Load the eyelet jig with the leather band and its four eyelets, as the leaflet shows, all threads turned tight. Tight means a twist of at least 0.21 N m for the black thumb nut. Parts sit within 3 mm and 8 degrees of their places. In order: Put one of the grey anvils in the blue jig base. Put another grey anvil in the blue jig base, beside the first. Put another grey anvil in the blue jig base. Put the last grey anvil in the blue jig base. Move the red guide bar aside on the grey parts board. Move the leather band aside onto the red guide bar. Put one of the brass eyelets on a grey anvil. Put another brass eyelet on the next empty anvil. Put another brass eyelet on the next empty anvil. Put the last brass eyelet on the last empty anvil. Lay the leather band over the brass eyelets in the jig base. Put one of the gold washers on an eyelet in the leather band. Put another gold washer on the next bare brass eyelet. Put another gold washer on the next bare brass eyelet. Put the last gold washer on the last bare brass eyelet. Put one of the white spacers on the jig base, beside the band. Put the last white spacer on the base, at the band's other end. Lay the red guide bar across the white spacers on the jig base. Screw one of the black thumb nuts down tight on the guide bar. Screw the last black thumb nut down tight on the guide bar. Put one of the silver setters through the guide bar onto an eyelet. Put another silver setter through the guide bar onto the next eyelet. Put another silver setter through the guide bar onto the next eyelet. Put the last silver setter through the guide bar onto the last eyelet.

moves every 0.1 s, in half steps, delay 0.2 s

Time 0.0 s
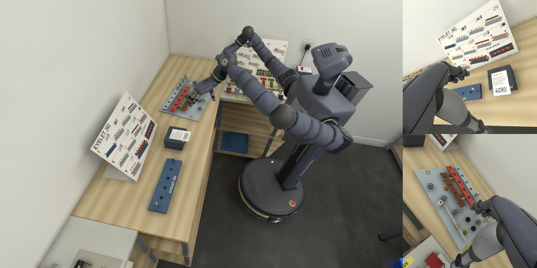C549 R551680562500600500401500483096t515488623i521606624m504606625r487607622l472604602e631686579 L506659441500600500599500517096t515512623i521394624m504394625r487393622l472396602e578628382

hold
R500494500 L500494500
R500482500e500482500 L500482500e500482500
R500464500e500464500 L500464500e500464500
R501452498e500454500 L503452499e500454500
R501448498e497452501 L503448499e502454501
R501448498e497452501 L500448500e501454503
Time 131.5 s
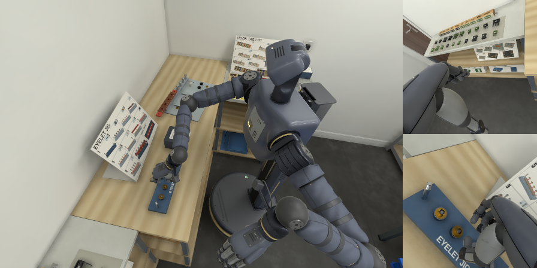C549 R459727370508600500401508492014t517526607i517568608m507543574r490540566l479539559e488672455 L531668284500600500591500542096t515512623i521394624m504394625r487393622l472396602e618663274

R504482609502508501500e505490600
R505492612502510501500e513490603
R505496614502512501500e521494601
R505500614500512500500e528492601
R505500614500512500500
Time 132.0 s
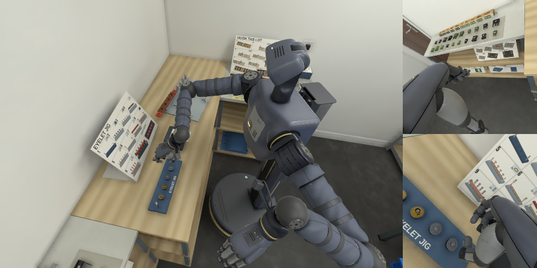C549 R460721397506600500400506499014t517526607i517568608m507543574r490540566l479539559e490669482 L531668284500600500591500542096t515512623i521394624m504394625r487393622l472396602e618663274

R503500613502512501500
R505500612502512501500
R505500612502510501500e553480589
R505500614502510501500e560476586
R503500613502512501500e565476582
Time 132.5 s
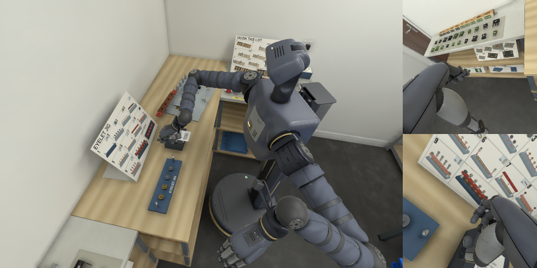C549 R461721428505600499401505510014t517526607i517568608m507543574r490540566l479539559e502665508 L531668284500600500591500542096t515512623i521394624m504394625r487393622l472396602e618663274

R505500612500512500500
R505500612500510500500
R505500614502510501500
R505500614501512503500
R505500612501512503500
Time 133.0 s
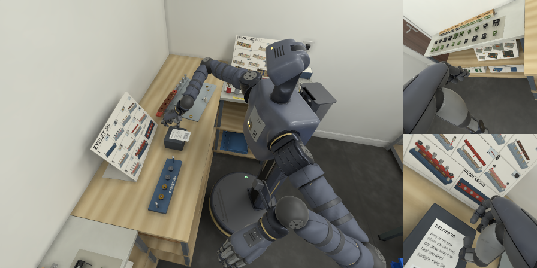C549 R462721458504600500402504520014t517526607i517568608m507543574r490540566l479539559e522659528 L531668284500600500591500542096t515512623i521394624m504394625r487393622l472396602e618663274

R505500612502512501500
R503500613502512501500
R503500613501510503500
R505504614501510503500
R506510610499512502500
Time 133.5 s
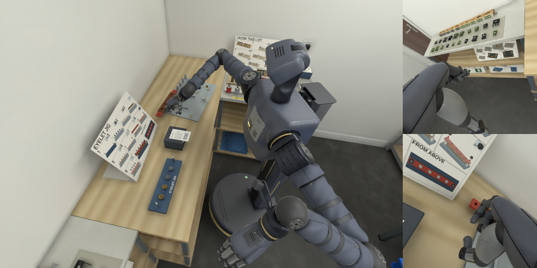C549 R463721492501600500405501532014t517526607i517568608m507543574r490540566l479539559e543652539 L531668284500600500591500542096t515512623i521394624m504394625r487393622l472396602e618663274

R505516604499510502500
R505524590502508501500
R501534573
R501538552
R502540530500502500500
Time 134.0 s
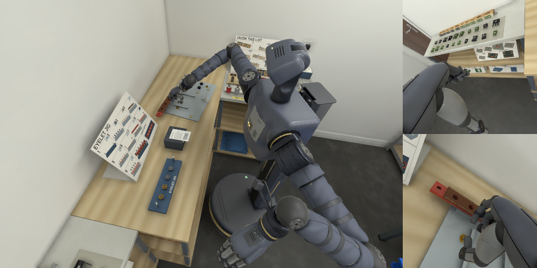C549 R464727517500600500408500539014t517526607i517568608m507543574r490540566l479539559e554647541 L531668284500600500591500542096t515512623i521394624m504394625r487393622l472396602e618663274

R501532513
hold
R500502500
hold
hold
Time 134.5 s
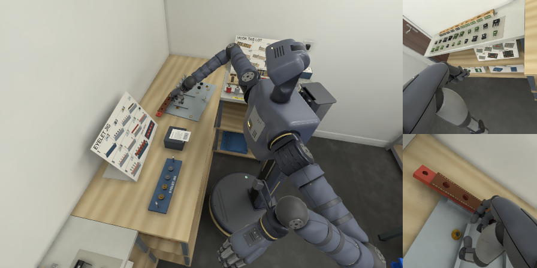C549 R464733522500600500408500539014t517526607i517568608m507543574r490540566l479539559e553647541 L531668284500600500591500542096t515512623i521394624m504394625r487393622l472396602e618663274

R500518500
R498536499
R498546499
R499546502
R500538500
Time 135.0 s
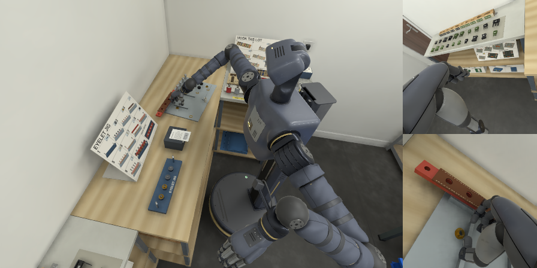C549 R464739521501600500408500539014t517526607i517568608m507543574r490540566l479539559e550649541 L531668284500600500591500542096t515512623i521394624m504394625r487393622l472396602e618663274

R500526500
R500514500
hold
hold
hold
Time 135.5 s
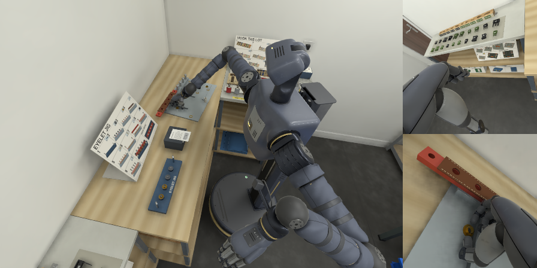C549 R464745522501600500408500539014t517526607i517568608m507543574r490540566l479539559e547652540 L531668284500600500591500542096t515512623i521394624m504394625r487393622l472396602e618663274

Rt501505500i501495500
hold
Ri501495500
Ri500495500
Rt500501500i501495500
Rt500502500i501495500
Rt500503500i501494500
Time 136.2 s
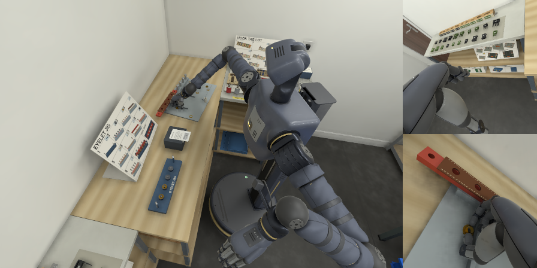C549 R464745522500600500408500539006t518531607i518561608m507543574r490540566l479539559e547652540 L531668284500600500591500542096t515512623i521394624m504394625r487393622l472396602e618663274

Rt500500499i500499499
Rt500501498i500498498m500500499r500500499l500500499
Rt500503498i500497497m500500497r500500497l501500497
hold
Rt500503499i500496499m500500497r500500497
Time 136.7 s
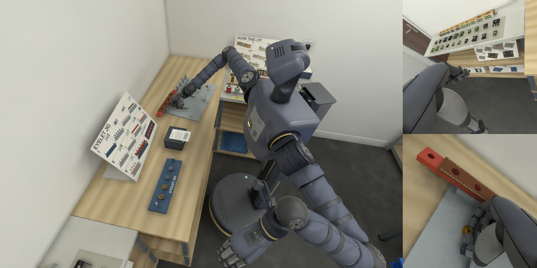C549 R464745522500600500408500539004t518532606i519558608m507543573r490540566l478539559e547651540 L531668284500600500591500542096t515512623i521394624m504394625r487393622l472396602e618663274

Ri501495498m500500497r500500497l500500498
Rm500500497l500500498
Rm500500497r499500497l500500498
R500498500m500500497l500501498
R500496500
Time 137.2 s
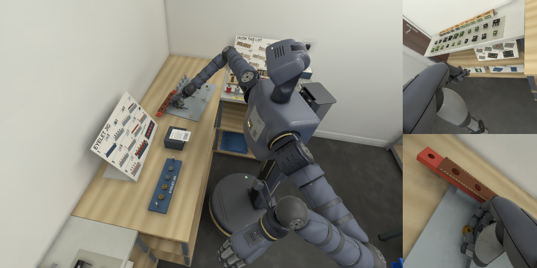C549 R464745522500600500408500539002t518533606i518558608m507543568r491540561l479539555e547651540 L531668284500600500591500542096t515512623i521394624m504394625r487393622l472396602e618663274

R500492500m500501498r500501498l500501498
R500486500
R500478500
R499466497m500500499r500502499l500501499
R499454490
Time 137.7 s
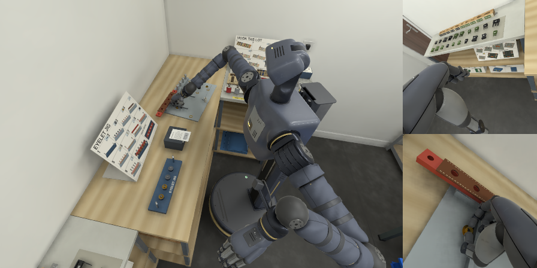C549 R464743522500600500408500539003t518533606i518558608m507544565r490541558l478540552e549650540 L531668284500600500591500542096t515512623i521394624m504394625r487393622l472396602e618663274

R501440481500498500500
R500436461500496500500
R499438437500494500500
R498448417500492500500
R497462401500490500500
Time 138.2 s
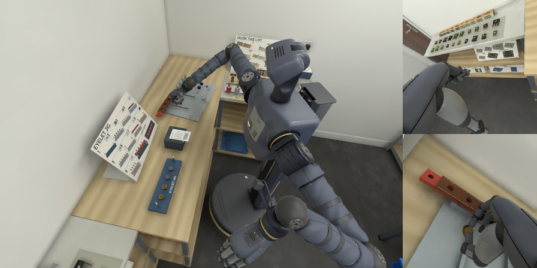C549 R464727513500600500407500537003t518533606i518558608m507544564r490542557l478541552e552647541 L531668284500600500591500542096t515512623i521394624m504394625r487393622l472396602e618663274

R498478392500490500500
R498488388498490499500e440524486
R497496387498490499500e431526478
R495498388500490500500e424526470
R498502388500490500500e419526462
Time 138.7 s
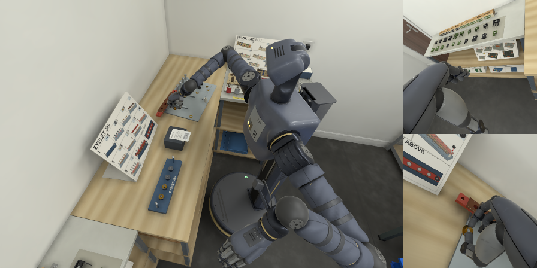C549 R463721488500600500404500529003t518533606i518558608m507544564r490542557l478541552e539653537 L531668284500600500591500542096t515512623i521394624m504394625r487393622l472396602e618663274

R498500388500488500500e418528454
R498500388500490500500
R498500388500490500500
R498500388500490500500
R498500388498490499500
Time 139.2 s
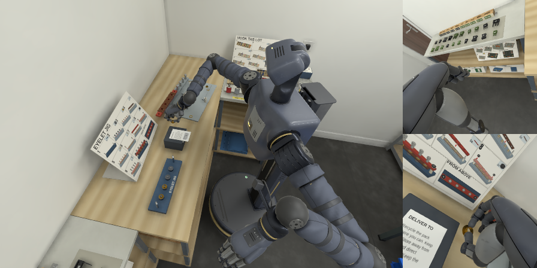C549 R463721455500600500402500519003t518533606i518558608m507544564r490542557l478541552e517661525 L531668284500600500591500542096t515512623i521394624m504394625r487393622l472396602e618663274

R498500388498490499500e428522420
R498500388500490500500e431516413
R498500388500490500500e437514407
R497500387500490500500
R498500388500488500500
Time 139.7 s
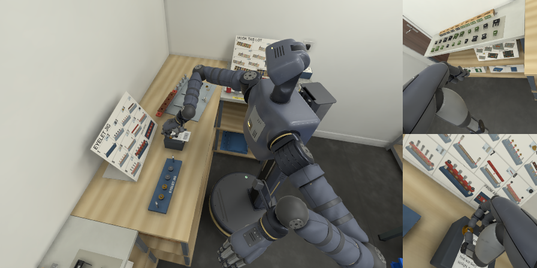C549 R462721424500600500401500510003t518533606i518558608m507544564r490542557l478541552e499667502 L531668284500600500591500542096t515512623i521394624m504394625r487393622l472396602e618663274

R498502388499488502500
R499504391499490502500e469512402
R499508398500492500500e475506404
R499512408500494500500e483506414
R498518421
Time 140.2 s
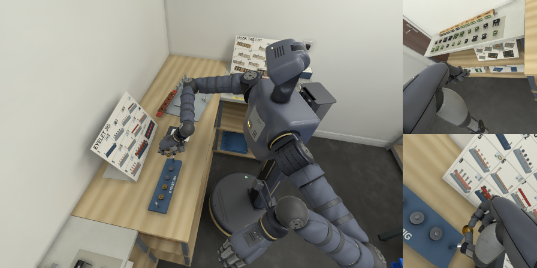C549 R462722398500600500400500502003t518533606i518558608m507544564r490542557l478541552e489670476 L531668284500600500591500542096t515512623i521394624m504394625r487393622l472396602e618663274

R497522440499498502500
R500528461
R502524479
R500512493
hold
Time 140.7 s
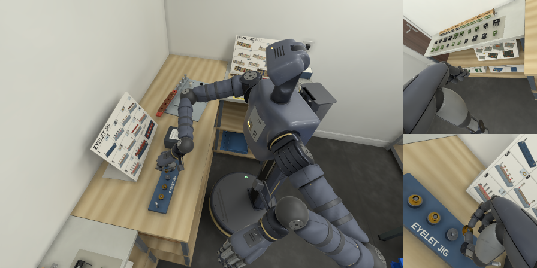C549 R461728381500600500400500499003t518533606i518558608m507544564r490542557l478541552e488674462 L531668284500600500591500542096t515512623i521394624m504394625r487393622l472396602e618663274

hold
R501512503
R501524503
R499528502
R498526499
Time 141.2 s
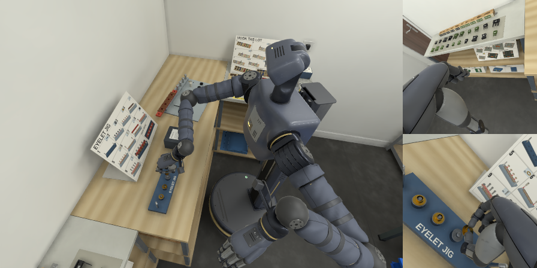C549 R462731381500600500400500499003t518533606i518558608m507544564r490542557l478541552e489676462 L531668284500600500591500542096t515512623i521394624m504394625r487393622l472396602e618663274

R500522500
R502516501
R499508502
hold
R500500500
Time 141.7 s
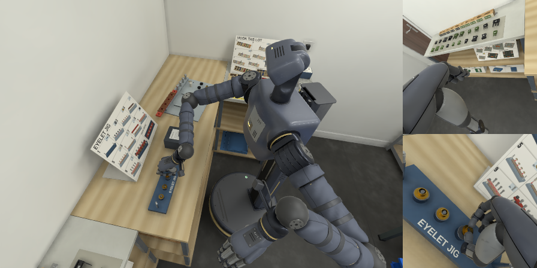C549 R461736381500600500400500499003t518533606i518558608m507544564r490542557l478541552e490679462 L531668284500600500591500542096t515512623i521394624m504394625r487393622l472396602e618663274

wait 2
R500502500
R501504498
R501506498
R500506500
R502506501
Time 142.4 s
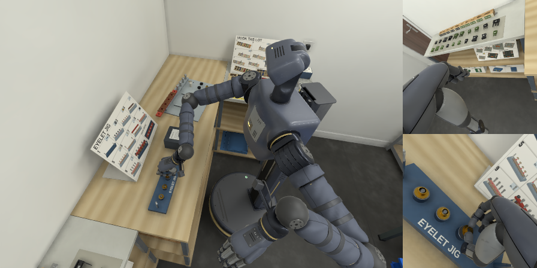C549 R461737380500600500400500499003t518533606i518558608m507544564r490542557l478541552e490679461 L531668284500600500591500542096t515512623i521394624m504394625r487393622l472396602e618663274

R502508501
R500508500
R500506500
hold
hold
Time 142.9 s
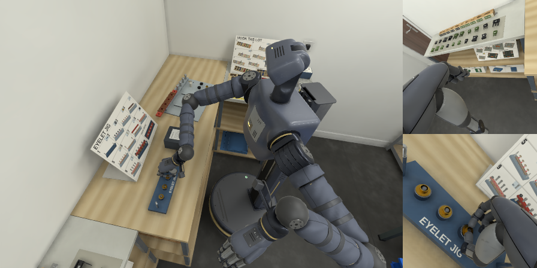C549 R462739380500600500400500499003t518533606i518558608m507544564r490542557l478541552e490680461 L531668284500600500591500542096t515512623i521394624m504394625r487393622l472396602e618663274

hold
Rt500501499i501497498
Rt499500500i500499500
Rt500498500i500502500
Rt500497500i499503500
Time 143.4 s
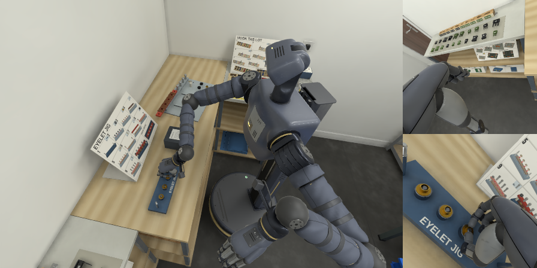C549 R462739380500600500400500499003t518533607i519558608m507544564r490542557l478541552e491680461 L531668284500600500591500542096t515512623i521394624m504394625r487393622l472396602e618663274

Rt500495501i499504499
Rt500493500i499508500m500500502r500500502l500500501
Rt500496500i499507500m500499506l501498503
Rm500499507r500497504l500499503
Rm499500506r500497504l501498504
